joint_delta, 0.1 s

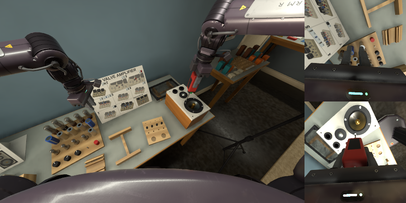R joints 135 30 -134 91 -70 38 52, 534 -216 1154, 0 2 -100, -100 0 0, 42. L joints 137 59 -134 116 -79 19 50, 427 302 1091, 0 0 -100, -100 0 0, 18. Torso joints 804. Base. Head 0 52. Camera 131 0 1507, 61 0 -79, 0 -100 0

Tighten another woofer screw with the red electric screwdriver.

R500499500499499501499490 L499499500499501500499500 B500500500 E499500
